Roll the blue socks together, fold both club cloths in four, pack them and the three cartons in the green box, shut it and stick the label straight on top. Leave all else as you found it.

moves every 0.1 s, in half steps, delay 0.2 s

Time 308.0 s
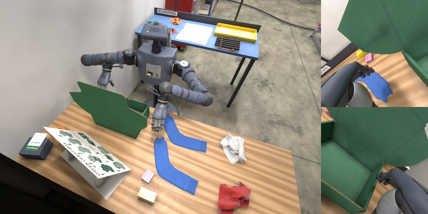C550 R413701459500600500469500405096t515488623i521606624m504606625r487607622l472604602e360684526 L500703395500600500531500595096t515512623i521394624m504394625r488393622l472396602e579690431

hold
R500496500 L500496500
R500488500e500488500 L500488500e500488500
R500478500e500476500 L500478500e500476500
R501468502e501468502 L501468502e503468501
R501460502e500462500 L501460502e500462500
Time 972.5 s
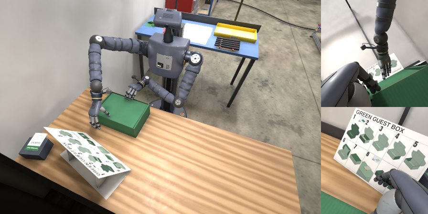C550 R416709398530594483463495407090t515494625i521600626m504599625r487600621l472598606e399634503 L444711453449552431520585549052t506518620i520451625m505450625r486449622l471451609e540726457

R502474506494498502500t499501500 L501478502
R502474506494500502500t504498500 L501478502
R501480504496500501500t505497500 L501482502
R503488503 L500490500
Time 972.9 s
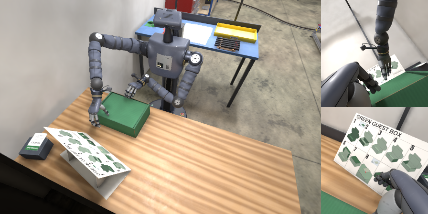C550 R416704400529594479463491408088t511497625i521600626m504599625r487600621l472598606e400630505 L444706454450552431520585549052t506518620i520451625m505450625r486449622l471451609e539725457

hold
L500500500
R500500500
hold
hold
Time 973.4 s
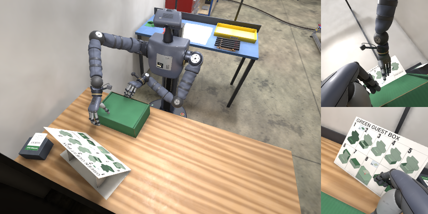C550 R417702400529593479463490408090t515494625i521600626m504599625r487600621l472598606e400629506 L444705454449552431520585549052t506518620i520451625m505450625r486449622l471451609e538725457

hold
L503500501
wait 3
R495488510497500503500t500507500i500494500m500493500r500492500l500493503e494496514 L505488496499506498500t508474505i500479502m499474501r501475501l497484503e505490484
R488476523494500506500t500511500i500489500m500488500r500488500l500489504e485492532 L508474491500512494500t509480505i501461501m499460501r500461500l501457500e514482470
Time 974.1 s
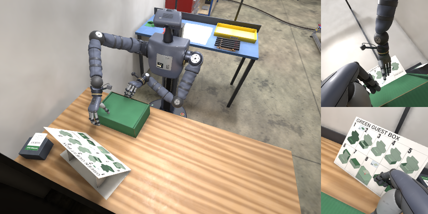C550 R417702400529593479463490408090t515494625i521600626m504599625r487600621l472598606e400629506 L444705454450552431520585549052t506518620i520451625m505450625r486449622l471451609e538725457

R484462535489502512500t500510500m500488500r500488500l500489503e477494552 L513458487503518489500t508490503i501455500m500463501r501463500l502456497e521476462
R480450542486502515500t500509500i500491500m500488500r500488500l500489501e474492563 L516448484504524486500r502475498e528470455
R477446545487502517500t500510500i500490500m500488500r500488500l500489500e476492569 L518444484502526487500m500488499r502487499l503487495e531464452
R477448545487502517500t500509500i500490500m500488500r500488500l500489500 L519444481502526487500l501495498e531458452
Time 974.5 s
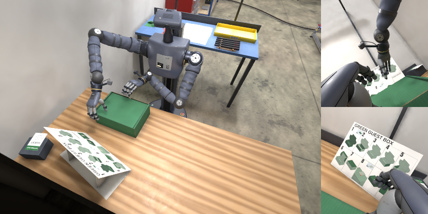C550 R412694407521594471463480409067t515506625i521588626m504586625r487587622l473585609e395628517 L446697451445557439533582547078t515502625i521407626m504410626r486409623l471407608e543720449

R474454544486500515500t500509500i500490500m500489500r500490500l500496500 L520448479504526486500e537456452
R468462544486500515500t500509500i500490500m500494500r500495500l500496500e482504567 L524454476503526484500
R461478542487502517500t500508500i500494500m500496500r500496500e480518561 L530466469503528484500
R458492541487502517500t500504500i500496500m500499500e475536560 L536476463503528484500
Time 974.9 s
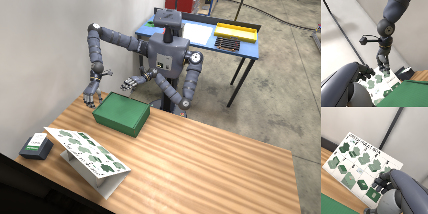C550 R407685415510592462465468412045t515515625i521577626m504573626r487574622l472576609e391628528 L450686448441563450548577541085t515504624i521403626m504404625r488402622l472402606e548713441

R455498538484502516500t500502499i500497499m500499499r500499500e475548559 L537482459503528484500
R453498536484500516500t500501500i500499500m500500499e477552560 L538484461503530484500
R452500539486500515500m501500500 L538486461503530484500
R453500538486502515500t500501500i500501500m500500501 L538486461503528484500
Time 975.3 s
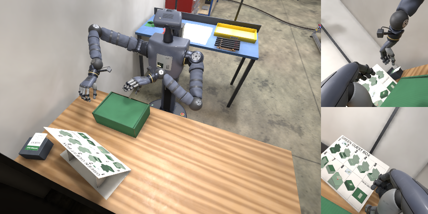C550 R395682424497587450470451418034t515522624i521571625m504571625r487572622l472574609e385638546 L459681439440573466567568529085t515504624i521403626m504403625r488402622l472402606e569698430

R453500538484502516500 L538484461505528484500
R453502536484502516500 L536486461505530484500
R452506532484502516500 L532490462505528484500
R448512529485502518500 L530494463505528484500
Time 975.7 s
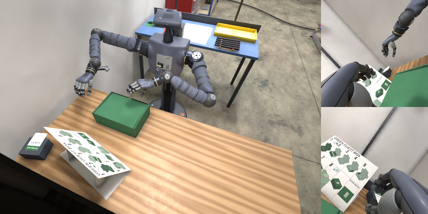C550 R384682432486579440475439425034t515523624i521571625m504571626r487572622l472574609e383651558 L467678431444581481580558514085t515504624i521403626m504403625r488402622l472402606e586684427

R447516525485502518500 L527496466506528486500
R446520522484500516500 L524500469504528486500
R445522520484500516500 L521502472503528484500
R447522519484502516500 L519502473503528484500e488488495
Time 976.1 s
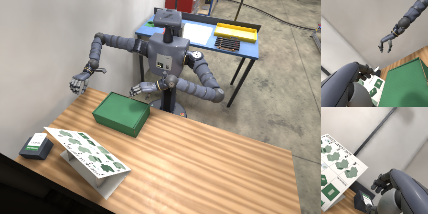C550 R372685438476569431483427433034t515523624i521572625m504571626r487572622l472574609e383662567 L473677424451587494587549498085t515504624i521403626m504403625r488402622l472402606e592676427

R449520518484502516500 L519502475503526484500
R451518518484502516500 L519502475504526486500
R459516515488502514500 L518500477503522489500
R468514510489500512500 L513502483501518489500
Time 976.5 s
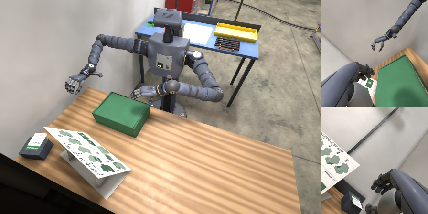C550 R360689442467557424492418443034t515523624i521572625m504571626r487572622l472574609e384666570 L478678418461592506590539481085t515504624i521403626m504403625r488402622l472402606e588674426

R479508507492500507500 L509500489502512493500
R492502502 L504500494501506497500
L502500499
hold
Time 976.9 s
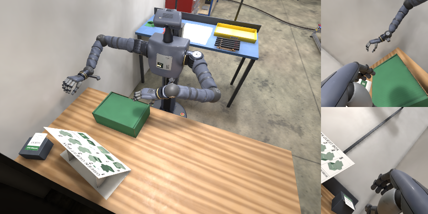C550 R355691443464550421496415447034t515523624i521572625m504571626r487572622l472574609e384666570 L480678416467594510590535473085t515504624i521403626m504403625r488402622l472402606e585673425

hold
R500500500
R496502501501500502500
R493504504503502501500
R489506506504506501500
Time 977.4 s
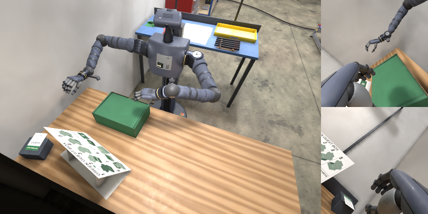C550 R355691443464550421496415447034t515523624i521572625m504571626r487572622l472574609e384666570 L480678416467594510590535472085t515504624i521403626m504403625r488402622l472402606e585673425

R483508507507508502500
R478512509509508503500
R476514510511508503500
R475518512511508503500
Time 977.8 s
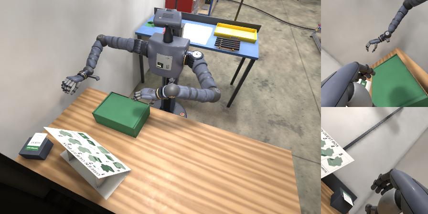C550 R352693445460553425495417444034t515523624i521572625m504571626r487572622l472574609e384666570 L480678416467594510590535472085t515504624i521403626m504403625r488402622l472402606e585673425

R473520515514510504500
R473522515516508503500e502510506
R477524514516506503500e503508501
R479526513518504503500e502504499
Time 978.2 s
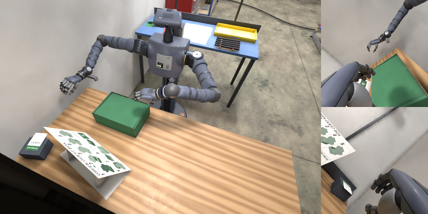C550 R346697448454559434493423436034t515523624i521572625m504571626r487572622l472574609e384668571 L480678416467594510590535472085t515504624i521403626m504403625r488402622l472402606e585674425

R483526512518502503500e502502499
R487526511516500503500e501502497
R492524507516498503500
R497522503513494502500e500496494
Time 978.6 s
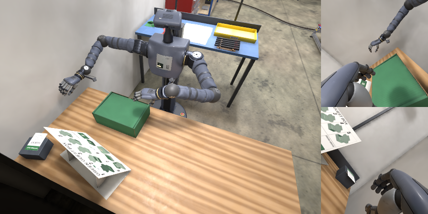C550 R341703451451566443493432427034t515523624i521572625m504571626r487572622l472574609e385668571 L480678416467594510590535472085t515504624i521403626m504403625r488402622l472402606e585674425

R500518500511490503500e498490492
R504514494509488503500e495482491
R510510491504488501500e496480487
R515506487499488498500e498486486
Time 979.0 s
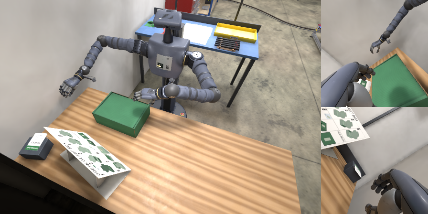C550 R341708452453570447499439421034t515523624i521572625m504571626r487572622l472574609e384666570 L480678416467594510590535472085t515504624i521403626m504403625r488402622l472402606e585673425

R517504482494486496500e495490485
R517500480491488492500
R520494477487488492500
R518488477484490490500
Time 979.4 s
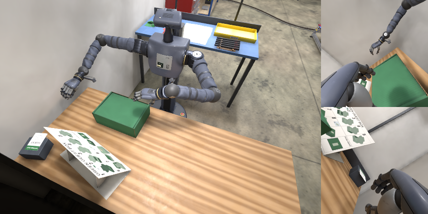C550 R344709448459570442505438422034t515523624i521572625m504571626r487572622l472574609e383663566 L480678416467594510590535472085t515504624i521403626m504403625r488402622l472402606e585673425

R512486477484494490500
R508482479483496493500e496448455
R504480480484498495500
R494472481482502497500
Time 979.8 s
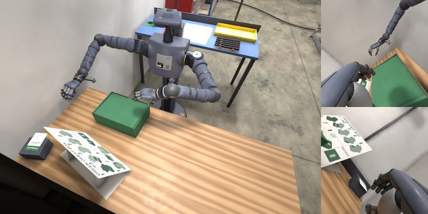C550 R348707443468566432505429429034t515523624i521572625m504571626r487572622l472574609e382658560 L480678416467594510590535472085t515504624i521403626m504403625r488402622l472402606e585673425

R494482483484504497500
R493484485486506496500
R492484488489506497500
R491484490489506499500
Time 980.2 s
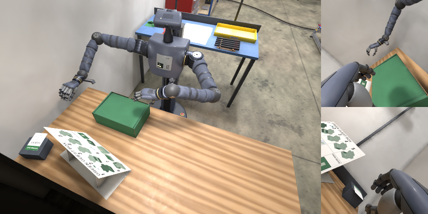C550 R347702438469558425503421439034t515523624i521572625m504571626r487572622l472574609e381654554 L480678416467594510590535472085t515504624i521403626m504403625r488402622l472402606e585673425

R491486490491506499500
R491490492493506498500
R492492494496504499500
R493494498496504499500
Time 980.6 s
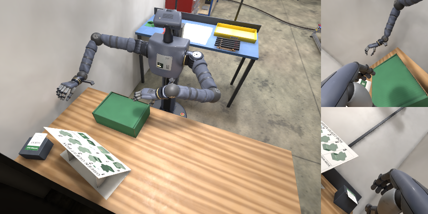C550 R345699436466553422499417444034t515523624i521572625m504571626r487572622l472574609e381654552 L480678416467594510590535472085t515504624i521403626m504403625r488402622l472402606e585673425

R496494499
hold
R499498498
hold
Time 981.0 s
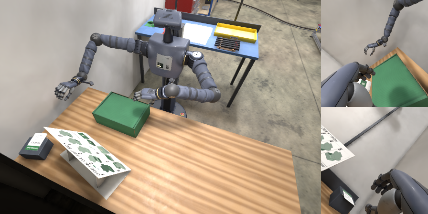C550 R344697435464550421497415447034t515523624i521572625m504571626r487572622l472574609e381654551 L480678416467594510590535472085t515504624i521403626m504403625r488402622l472402606e585674425

hold
hold
R501500502
R501500504 B501500500
R504500507 B503500500
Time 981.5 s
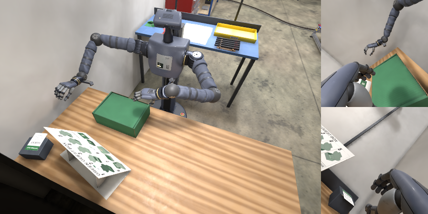C550 R343697435464550421497415447034t515523624i521572625m504571626r487572622l472574609e381654551 L480678416467594510590535472085t515504624i521403626m504403625r488402622l472402606e585674425

R505500509 B505500500
R504500513 B507500500
R506500517 B508500500
R508500518 B510500500
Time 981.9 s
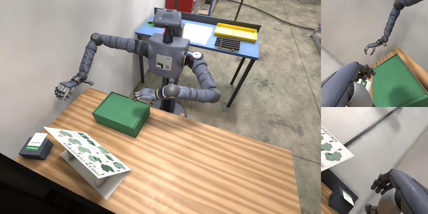C550 R344697435464550421497415447034t515523624i521572625m504571626r487572622l472574609e381655552 L480678414467594510590535472085t515504624i521403626m504403625r488402622l472402606e584674423

R509502520 B511500500
R509500522 B512500500
R511500526 B513500500
R509500529 B515500500
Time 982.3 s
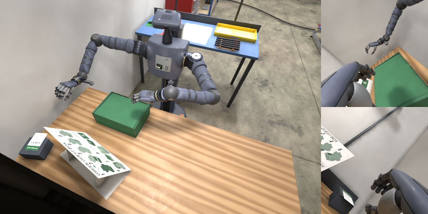C550 R344697436464551422497415447034t515523624i521572625m504571626r487572622l472574609e380659555 L478678410467594510590535472085t515504624i521403626m504403625r488402622l472402606e582674419

R511500528 B515500500
R511500528 B515500500
R512498532 B516500501
R514498531 B516500501
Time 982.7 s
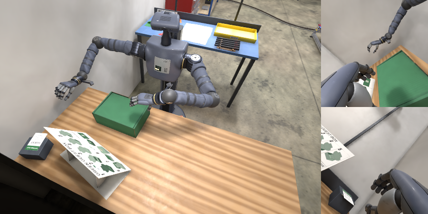C550 R344698436464551422497415447034t515523624i521572625m504571626r487572622l472574609e380669559 L476678404467594510590535472085t515504624i521403626m504403625r488402622l472402606e580674413

R512500530 B516500500
R512500530 B516500500
R512500530 B515500500
R511500528 B514500500
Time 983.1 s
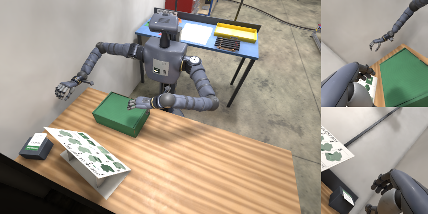C550 R344697436464550421497415447034t515523624i521572625m504571626r487572622l472574609e383681562 L473678397467594510590535472085t515504624i521403626m504403625r488402622l472402606e578674406

R511500526 B514500500
R510500524 B513500500
R509500520 B511500500
R508498518 B510500500
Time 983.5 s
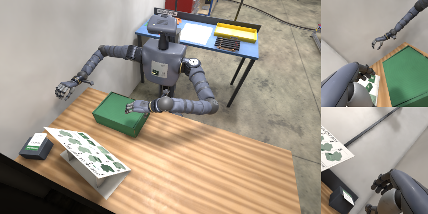C550 R344697436464551421497415447034t515523624i521572625m504571626r487572622l472574609e385685562 L471678391467594510590535472085t515504624i521403626m504403625r488402622l472402606e576674400

R507498517 B509500500
R506500513 B507500500
R503500510 B505500500
R502500508 B504500500
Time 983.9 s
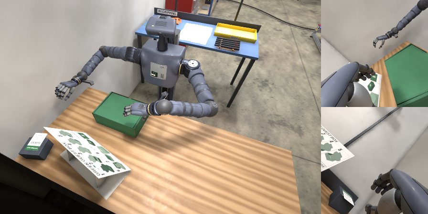C550 R344697436464550421497415447034t515523624i521572625m504571626r487572622l472574609e386686562 L470678387467594510590535472085t515504624i521403626m504403625r488402622l472402606e574674397

hold
hold
hold
hold
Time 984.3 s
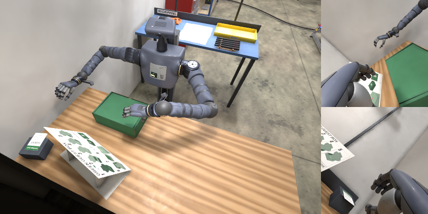C550 R344697436464551421497415447034t515523624i521572625m504571626r487572622l472574609e386686561 L469678386467594510590535472085t515504624i521403626m504403625r488402622l472402606e574674396

Re505512503
hold
Re506518498
R500508494504500499500
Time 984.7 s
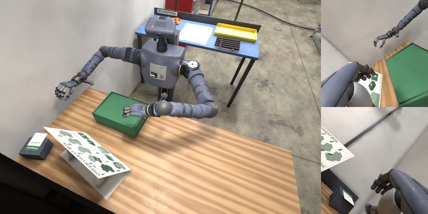C550 R344697436464551421497415447034t515523624i521572625m504571626r487572622l472574609e386687561 L469678386467594510590535472085t515504624i521403626m504403625r488402622l472402606e574673396

R500518487508500499500
R501526479513500500500
R501532470515502500500e516586463
R501534464515500500500e521602447
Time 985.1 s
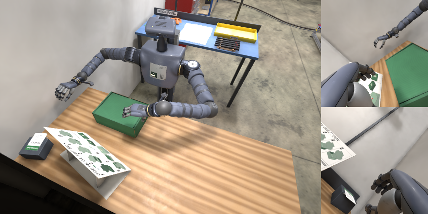C550 R344700434464554424497418443034t515523624i521572625m504571626r487572622l472574609e387693559 L469678386467594510590535472085t515504624i521403626m504403625r488402622l472402606e574673396

R498534461515498500500e511572444
R488530462e497534453
R476526464e486512458
R467520464496500499500e485506459
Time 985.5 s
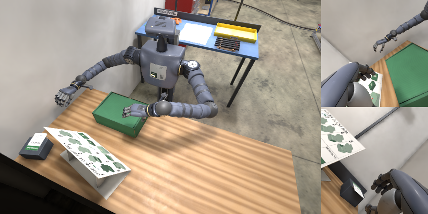C550 R343708426465562430497424435034t515523624i521572625m504571626r487572622l472574609e389708547 L469678386467594510590535472085t515504624i521403626m504403625r488402622l472402606e574673396

R464516465494502500500e488508458
R464516465
R466518465496500501500
R466516465494500500500
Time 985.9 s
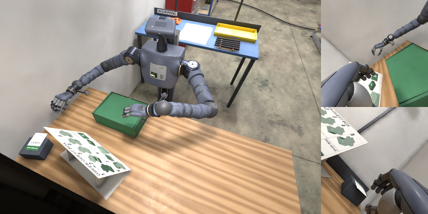C550 R337712419465561429496423436034t515523624i521572625m504571626r487572622l472574609e386710540 L469678386467594510590535472085t515504624i521403626m504403625r488402622l472402606e574673396

R466516465494500500500
R466516465494500502500
R466518465494500502500
R467516462494502502500
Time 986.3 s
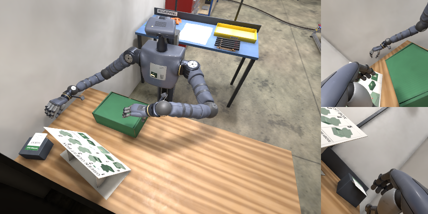C550 R329716411465558427496421439034t515523624i521572625m504571626r487572622l472574609e390719525 L469678386467594510590535472085t515504624i521403626m504403625r488402622l472402606e574673396

R472516459494502502500
R481514456494500500500
R489512453494500500500
R493510460494500502500
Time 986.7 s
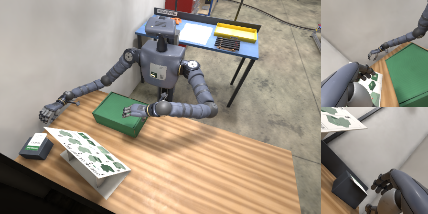C550 R322720401464554424497418444034t515523624i521572625m504571626r487572622l472574609e393722504 L469678386467594510590535472085t515504624i521403626m504403625r488402622l472402606e574673396

R498506469496500499500
R501504483497502499500
hold
R498500501
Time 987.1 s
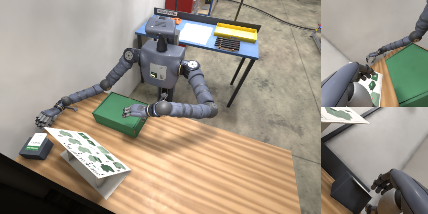C550 R321722392465551421497415447034t515523624i521572625m504571626r487572622l472574609e395722495 L469678386467594510590535472085t515504624i521403626m504403625r488402622l472402606e574673396

hold
hold
R501500496
R501500489
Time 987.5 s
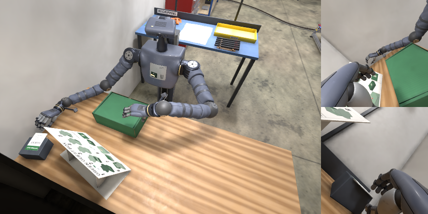C550 R320722392464551422496415447034t515523624i521572625m504571626r487572622l472574609e395721495 L469678386467594510590535472085t515504624i521403626m504403625r488402622l472402606e574673396

R500500481
R500500475
R499502471
R497500472
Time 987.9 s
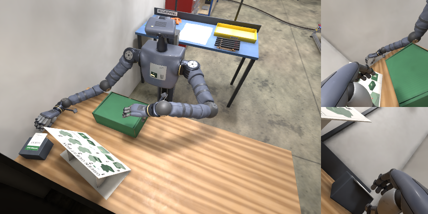C550 R320722389464551422496415447034t515523624i521572625m504571626r487572622l472574609e395720491 L469678386467594510590535472085t515504624i521403626m504403625r488402622l472402606e574673396

R498500473
R500500473
R501500477
R499500484
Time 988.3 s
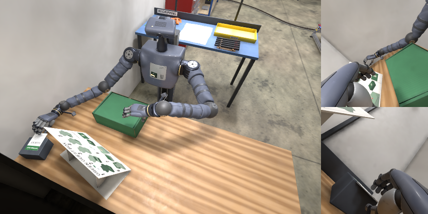C550 R320722383464551422496415447034t515523624i521572625m504571626r487572622l472574609e395716484 L469678386467594510590535472085t515504624i521403626m504403625r488402622l472402606e574673396

R499500490
hold
hold
Rt500503500i500497500m500497500r500498500l500498500
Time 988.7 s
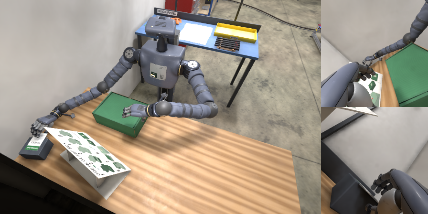C550 R320722379464551421496415447034t515523624i521572625m504571626r487572622l472574609e395714481 L469678386467594510590535472085t515504624i521403626m504403625r488402622l472402606e574673396

Rt500505500i500495500m500494500r500495500l500495500
Rt500505500i500495500
Rt500505500i500495500m500494500r500495500l500495500
Rt500504500i500495500m500494500r500495500l500495500
Rt500504500i500495500m500494500r500495500l500494500
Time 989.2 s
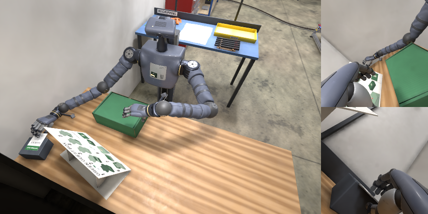C550 R320722379464551422496415447024t515527624i521567625m504566626r487568622l472569609e395714481 L469678386467594510590535472085t515504624i521403626m504403625r488402622l472402606e574673396

Rt500504500i500495500m500494499r500495500l500494500
Rt500504500i500495500m500494499r500495500l500494500
Rt500504500i500495500m500494500r500495500l500494500
Rt500505500i500494500m500495500r500495500l500494500
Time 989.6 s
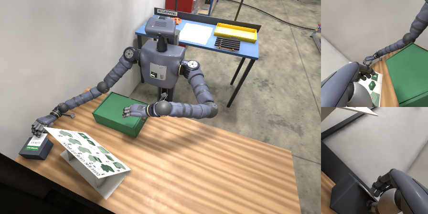C550 R320722379464551422496415447013t515532624i521561626m504558625r487562622l472562609e395714481 L469678386467594510590535472085t515504624i521403626m504403625r488402622l472402606e574673396

Rt500505500i500499500m501500500r500495500l501494500
Rt500505500m500501500r500495500l501495500
Rt500505500r500495500
Rt500503499i500494499m500497499r500495500l500497500
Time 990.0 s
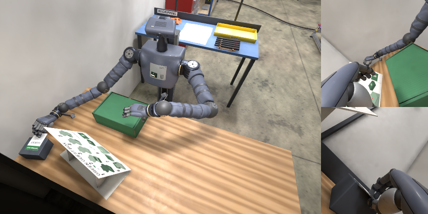C550 R320722379464551422496415447005t515537625i521558626m504555626r487556622l472555610e395714481 L469678386467594510590535472085t515504624i521403626m504403625r488402622l472402606e574673396

Rt500507497i500491497m500495498r500496500
Rt501511495i499488496m500493497
hold
Rt501510496r501497499
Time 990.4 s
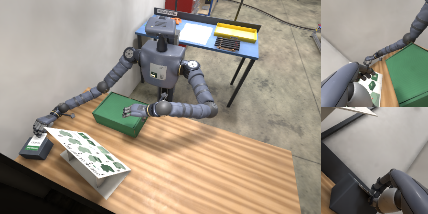C550 R320722379464550421496415447000t515541624i521557626m504555625r487550622l472552610e395714481 L469678386467594510590535472085t515504624i521403626m504403625r488402622l472402606e574673396

R501502502
R499500503
R499494503
R501488504500500500500
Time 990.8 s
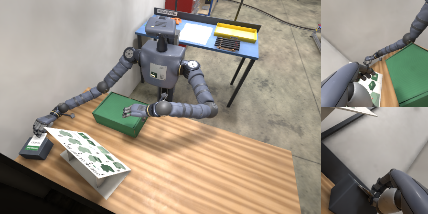C550 R320722379464550421496415447000t515541623i520556625m503554625r488550622l472551610e395714481 L469678386467594510590535472085t515504624i521403626m504403625r488402622l472402606e574673396

R500484506r500497498
R501482508
R500482506t501505499i500495499m501499500r500498499
R501486504r500501500
